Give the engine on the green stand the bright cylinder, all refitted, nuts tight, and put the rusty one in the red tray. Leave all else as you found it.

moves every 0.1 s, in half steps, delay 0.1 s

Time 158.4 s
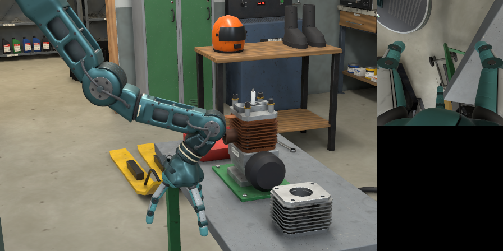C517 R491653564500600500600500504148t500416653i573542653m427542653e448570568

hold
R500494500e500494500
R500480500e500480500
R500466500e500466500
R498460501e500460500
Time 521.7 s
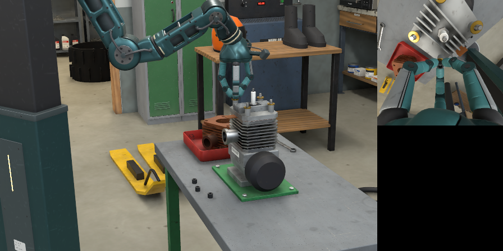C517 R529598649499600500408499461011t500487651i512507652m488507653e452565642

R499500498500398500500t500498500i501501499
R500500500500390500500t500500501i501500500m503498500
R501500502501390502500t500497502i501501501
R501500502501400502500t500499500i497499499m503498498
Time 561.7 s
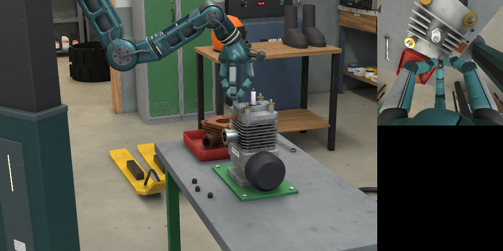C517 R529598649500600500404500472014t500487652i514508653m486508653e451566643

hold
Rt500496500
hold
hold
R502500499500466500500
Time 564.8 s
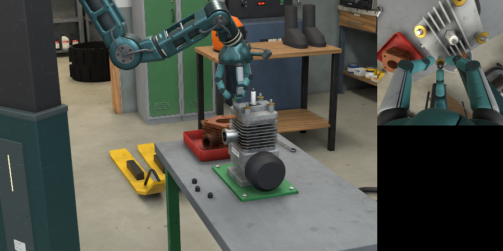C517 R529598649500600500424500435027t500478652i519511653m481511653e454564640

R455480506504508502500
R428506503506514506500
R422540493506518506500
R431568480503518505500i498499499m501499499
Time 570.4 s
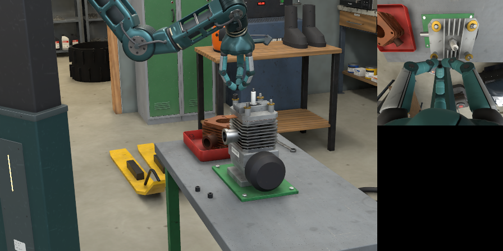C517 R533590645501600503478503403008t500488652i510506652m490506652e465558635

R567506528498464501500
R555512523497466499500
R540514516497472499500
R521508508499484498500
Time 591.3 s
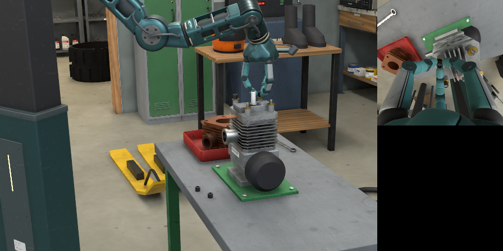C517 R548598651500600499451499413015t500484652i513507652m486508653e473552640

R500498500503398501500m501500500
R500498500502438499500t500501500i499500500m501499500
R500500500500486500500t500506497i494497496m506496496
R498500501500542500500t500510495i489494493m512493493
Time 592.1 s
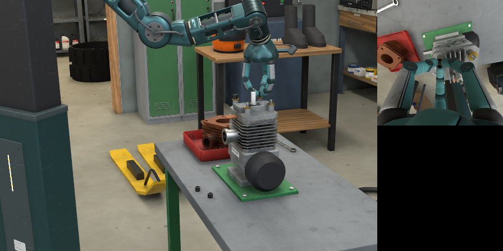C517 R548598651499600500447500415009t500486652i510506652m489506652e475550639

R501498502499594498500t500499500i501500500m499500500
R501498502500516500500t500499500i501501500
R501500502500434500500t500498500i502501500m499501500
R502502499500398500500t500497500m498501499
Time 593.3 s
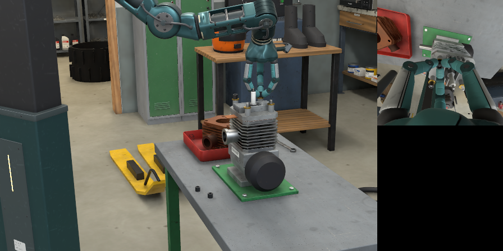C517 R548598651500600500485500401009t500487651i510506651m489506651e481543638

R498498501500610500500t500506497i492495495m508495495
R500500500499610498500t500502499i497498498m503498498
R500498500499594498500t500499500i501500500m499500500
R500498500499518498500t500498500m499501500
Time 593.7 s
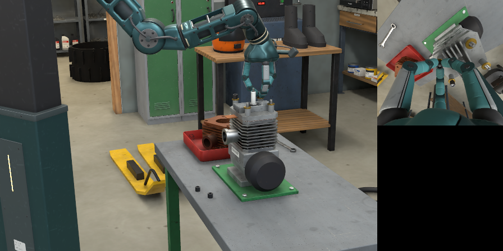C517 R548598651499600500418500443010t500486651i510506651m488507651e470554641

R500500500500436500500t500498500i501501500m499501500
R500500500500398500500
R502500499500392500500t500498501i501501501m500500501
R502500499500392500500t500498501m502499501
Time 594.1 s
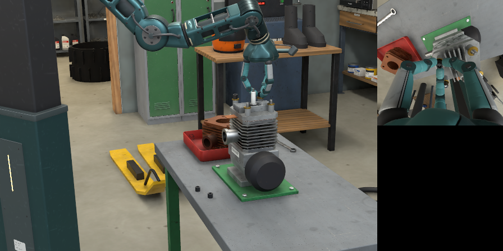C517 R547598651500600499451499413014t500484651i512507652m487508651e473552640

R501498502503400501500
R499498503503436501500m504498500
Rm504498500
R500500500500496500500t500503499i496498498m504498498
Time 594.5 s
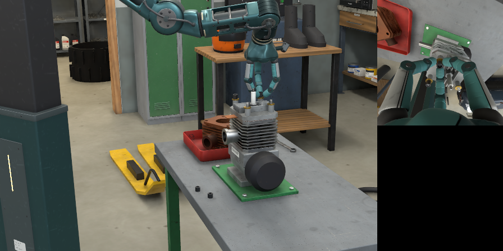C517 R547598651499600500508500400014t500482652i513507653m488507653e483541638

Rt500507497i490494495m508495495
Rt500511495i486492492m513492491
Rt500507497i488493493m512493493
Rt500504498i491495495m509495494
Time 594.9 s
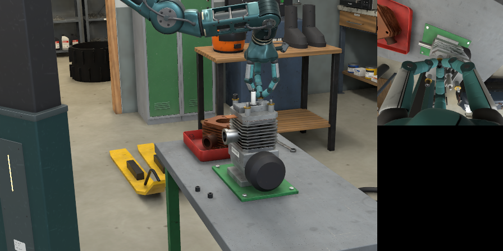C517 R548598651499600500509500400008t500486651i510506652m490506652e483540638

Rt500505498i490495495m510494494
R500498500499526498500t500507497i488493493m512493492
R500500500499570498500
R500500500500598500500m513493492
R500498500500608500500t500508496i487493492m513492492
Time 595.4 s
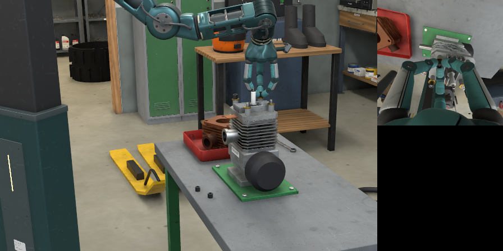C517 R548598651500600500484500401008t500486651i510506651m490506652e479545638

R501500502500610500500t500504498i493496496m507496496
R501500502500608500500t500500501i499500500m500500501
R503498501499558498500t500499500i501500500m499500500
R500500500499472498500t500498500i501501500m499501500
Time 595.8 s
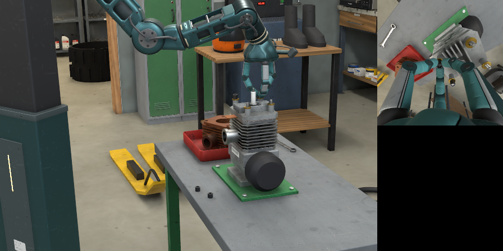C517 R547598651499600500417499444010t500486651i511506652m489506652e469555642

R500502500500412500500t500498499i501501499
R502502499501392502500m499500499
R502500499501392502500t500502502i499499501
R500498500501392502500t500501502i502501501
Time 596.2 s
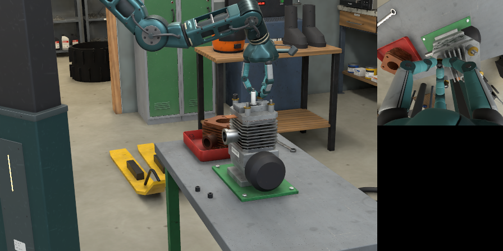C517 R548598651500600499451499413014t500484651i512507651m487508653e474551639

R498498501503416501500t500498501i501501501
R498498501502458499500t500502498i495497497m505497498
R500500500500514500500t500509495i487493493m512493494
R500500500498568501500t500512494i484491491m516491492
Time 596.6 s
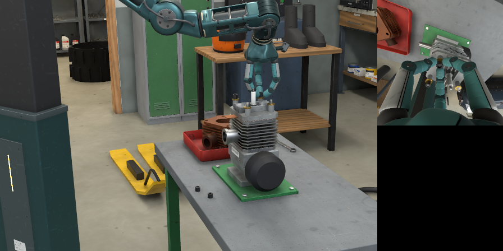C517 R548598651500600500508500400013t500484652i512507652m488507651e483541638

R498500501500598500500
R498500501500608500500t500510496i488493493
R498500501500610500500t500505498i494496497m507496496
R501500502499610498500t500499500i499500500m500500499
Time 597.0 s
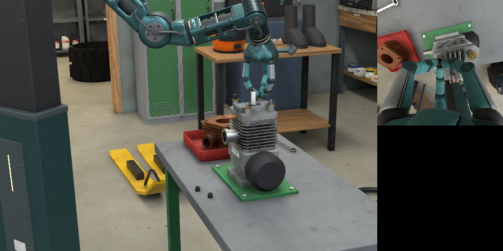C517 R548598651499600500447499415008t500486651i509505651m490506651e474551639

R501500502499560498500i501500500m499501500
R501500502500472500500t500498500i501501500m499501500
R500500500500410500500i501500499
R502502499500392500500
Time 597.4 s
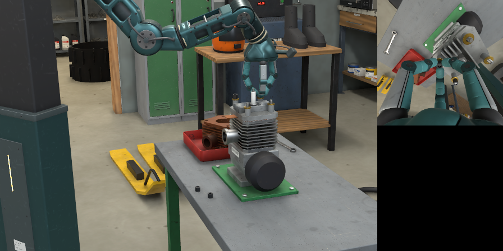C517 R547598651500600499420499439012t500484651i511507652m488507652e469554642

R502500499503392501500t500503501i501501501m503498501
R501498502503392501500t500500501i500500501m501499499
R499498503502416499500t500504498i494496497m507496496
R500498500500458500500t500508495i488493493m512493492
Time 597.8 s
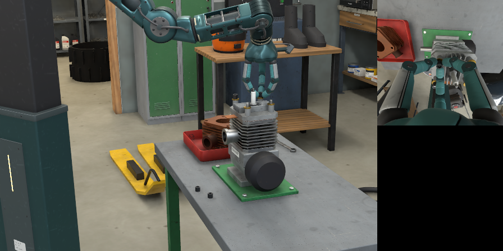C517 R548598651500600500490500401013t500484653i512507652m488507653e480544638

R500500500500514500500t500509495i487493492m513493492
R500500500500568500500t500504498i493496496m507496496
R500498500500600500500
R500498500500608500500t500504498i493496496m508495496
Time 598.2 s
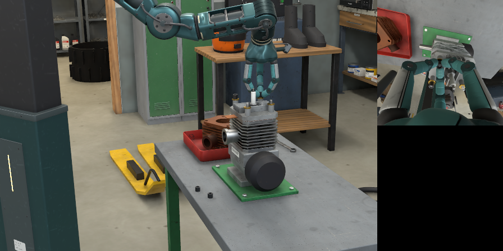C517 R548599651500600500485500401009t500486651i510506651m489506651e479545638

R500498500499608498500t500502499i496498498m504498498
R500498500499608498500t500501500i499500500m501500500
Rt500499500i501500500m499500500
R501500502500472500500i501501500
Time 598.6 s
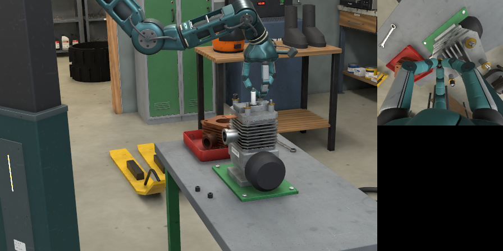C517 R548598651500600500417500444010t500486651i511506651m488507652e469555642

R500500500501410502500m500500499
R502500499501392502500
R502500499500392500500t500497501i502501501m499501501
R500500500500392500500t500502499i496498498m505497498
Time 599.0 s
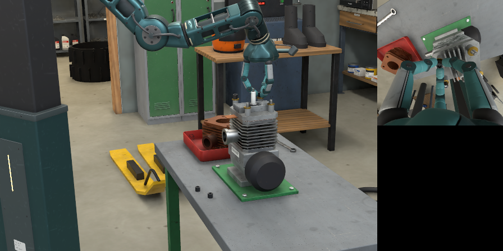C517 R548598651500600499451499413013t500484651i512507651m487508651e474550639

R498500501503416501500t500507497i490494495m511494495
R499498503503458501500t500511495i487492492m514492492
R500498500500514500500
R500500500500568500500t500508497
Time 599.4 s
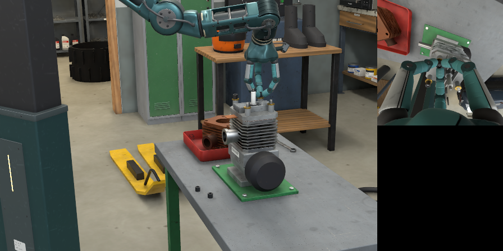C517 R548598651500600500508500400009t500486650i510506650m489506651e483541638

R498500501500600500500i489494494
R498498501500608500500
R500500500500608500500t500504498i495497497m506496497
R501500502499610498500t500500499i500500499m499500500
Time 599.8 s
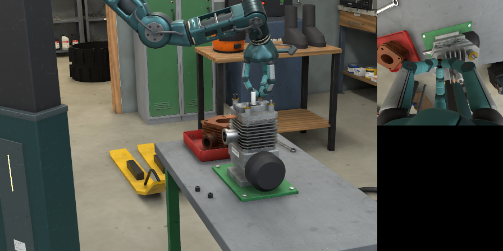C517 R547598651499600500447500415008t500486651i510506651m490506651e473551639

R501498502499560498500t500499500i501500500
R501500502500472500500t500499500
R500500500500412500500
R502502499500392500500
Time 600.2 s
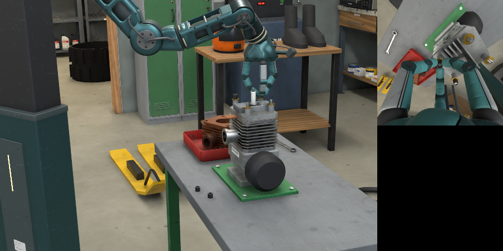C517 R547598651500600500421500439012t500485651i512507651m488507651e469555641

R502500499501390502500t500497501i502501501m498501501
R500500500501390502500t500502500i497498499m505497498
R499500503503416501500t500507497i491495495m511494494
R499498503503460501500t500511495i487493493m514492492
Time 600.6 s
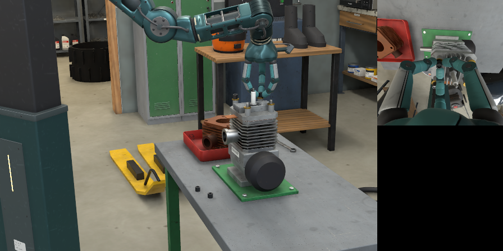C517 R548598651500600499490499400013t500483652i512507651m488507652e480544638

R500498500500514500500i488493493
R500498500497568499500t500507496
R498498501499600498500t500504498i494497497m508496496
R498498501500608500500i493496496
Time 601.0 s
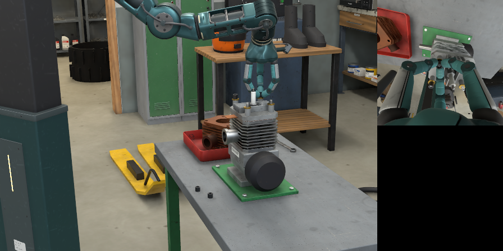C517 R548599651500600499485499401009t500486651i510506650m490506651e479545638

R500498500500608500500t500502499i496498498m504498498
R501500502500610500500t500501500i499500500m501500500
R501498502501560497500t500499500i501500500m499500500
R501498502499472498500
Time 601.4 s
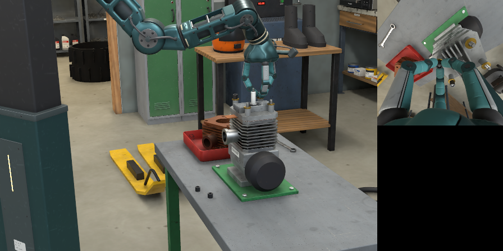C517 R548598651499600500417499444011t500485651i511506651m488507652e469555642

R500500500500412500500
R502502499501392502500
R502502499501390502500t500502502i502501501m498501501
R500500500501392502500t500499501i500500501m501499500
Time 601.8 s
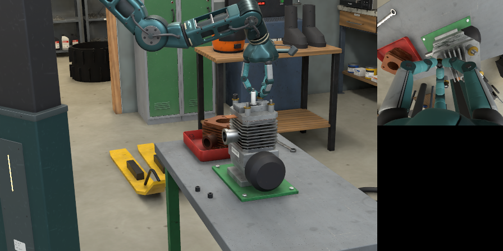C517 R548598651500600499451499413013t500484651i512507651m487507652e474551639

R498498501503416501500t500503498i494497497m508496496
R498498501502458499500t500508495i488493493m513493493
Rt500511495i486492492m515492492
Rt500505498i491495496m509495496
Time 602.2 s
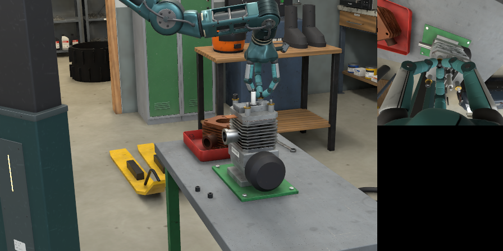C517 R548599651500600500508500400009t500486651i510506651m489506651e483541638

hold
Rt500505498
Rm509495495
hold
hold
R498500501
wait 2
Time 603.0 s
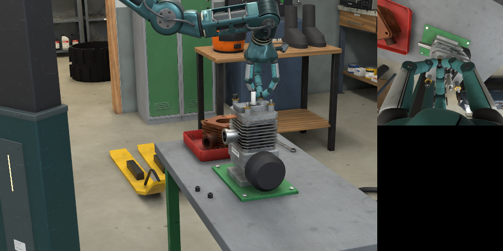C517 R548598651500600500508500400009t500486651i510506651m490506651e483541638

R498502501500546500500
R498502501500592500500
R498500501500608500500i491495494m510494494
R498500501500608500500t500505498i492496496m508496496
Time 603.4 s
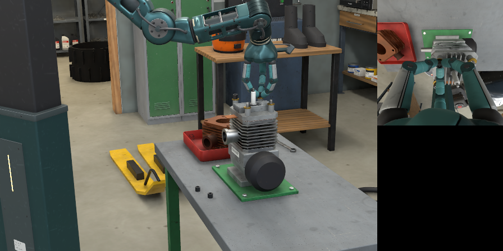C517 R547598651500600500465500406009t500486651i510506651m490506651e477547638

R498502501500610500500t500502500i497498499m503499499
R501500502500594500500t500499500i501500500m499500500
R500500500499518498500m499501500
R500502500499436498500t500498500i501501500m499501500
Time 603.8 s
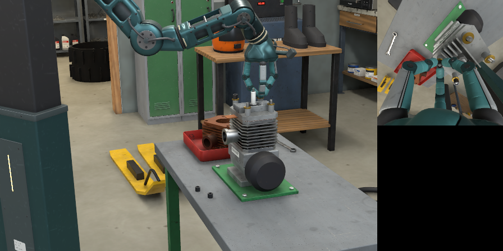C517 R547598651499600500414500450011t500485652i512507652m489507652e468555642

R502502499500398500500
R502500499500392500500t500498501i501501501m501499501
R502498499500392500500m503498501
R501498502503398501500m504498500
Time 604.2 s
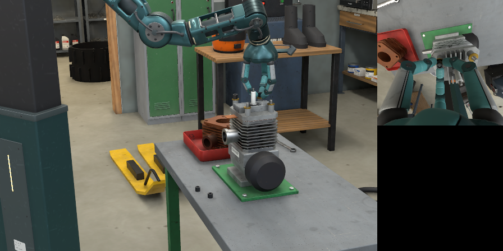C517 R547599651500600499470499405014t500483652i513507652m488507653e475550639

R501498502503438501500m505497500
R501498502500486500500t500504498i494497497m506497496
R500500500499542498500t500509496i489493494m511493493
R500500500499586498500t500512495i485491491m516491489
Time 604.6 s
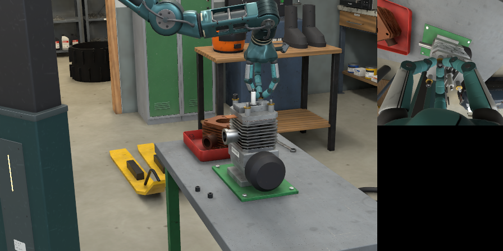C517 R547599651500600500502500400011t500484651i512507652m490506653e483541638

R500500500500606500500t500507497i488493493m513492492
R500500500500610500500t500505498i491495495m510494494
R500498500500608500500t500501499i497498498m504498498
R501498502499594498500t500499500i501500500m499500500
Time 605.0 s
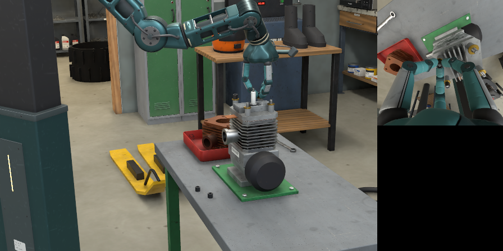C517 R547599651499600500430499429009t500486651i511506652m490506653e472552640

R500500500499516498500t500499500i501501500m499501500
R500500500500436500500t500498500i502501500m499501500
R502500499501398502500t500498500
R500500500501392502500t500498501i499499500m504498499
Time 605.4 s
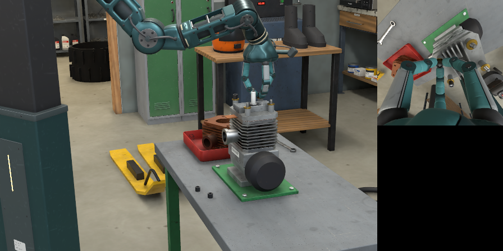C517 R547599651500600499434499425013t500484651i513507652m488507653e470554641

R500500500502392499500t500498501i497498500m504498499
R501500502502398499500t500498501i497498501m501499499
R501498502503436501500t500502499i497498498m505497497
R499498503501484502500t500507497i492496495m510494494
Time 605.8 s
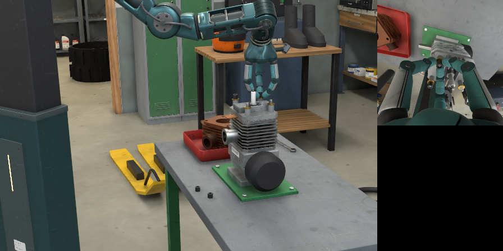C517 R548599651500600500504500400014t500482652i512507653m489507653e481543638

R500500500498542501500t500511495i487493491m516491490
R498500501498588501500t500509496
R498498501499606498500m515491491
R498498501499608498500t500505498i491495495m511493494
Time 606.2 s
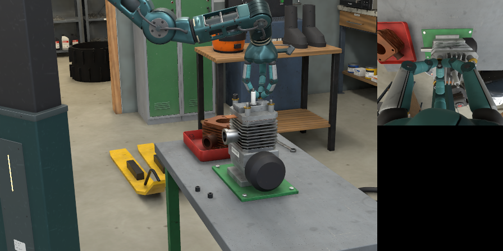C517 R547599651499600499465499406008t500486650i510506651m490506652e478547638

R500498500500610500500t500502499i497498498m504498498
R501498502502594499500t500499500i501500500m499500500
R500498500501516497500t500499500m499501500
R500500500499434498500t500498500i501500500
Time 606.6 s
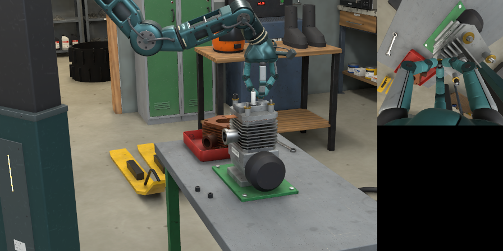C517 R547599652500600500413500450011t500485651i512507652m489506653e468555642

R502500499500398500500
R502500499501392502500t500497502i501501501
R500500500501392502500t500501500i496498498m506496497
R499500503500400500500t500507498i490494495m512493494
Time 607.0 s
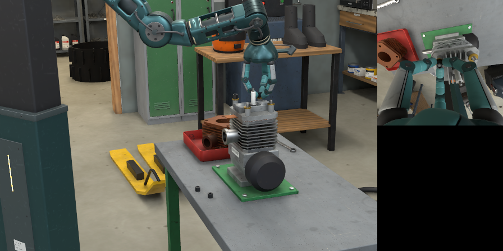C517 R547599651500600499470499405015t500482652i513507652m488507653e475549639

R499498503502436499500t500511495i486492492m515491491
R499498503503484501500t500508496
R501498502500542500500
R501498502498586501500
